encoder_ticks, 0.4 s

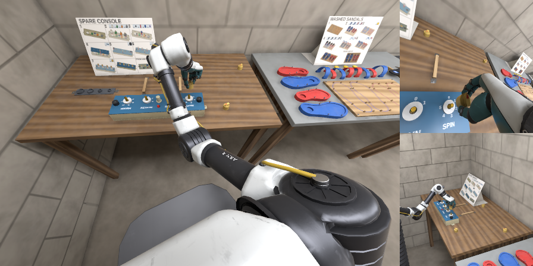R joints 53 -10 80 -38 -102 40, 614 -235 152, 0 0 -100, 63 -77 0, 26, tips 15 26 124, 23 66 125, 6 67 125, -10 43 56, -22 41 51. Torso joints 288. Base. Head -25 52. Camera 99 -34 554, 49 -26 -83, -42 -91 3
2648,1932,2959,1616,889,2504,26,15,26,124,23,66,125,6,67,125,-10,43,56,-22,41,51,288,0,0,2048,1763,2641

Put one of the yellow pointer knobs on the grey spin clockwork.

2646,1926,2962,1610,887,2503,11,18,54,114,21,52,121,6,55,121,-11,42,56,-21,41,51,288,0,0,2048,1764,2640
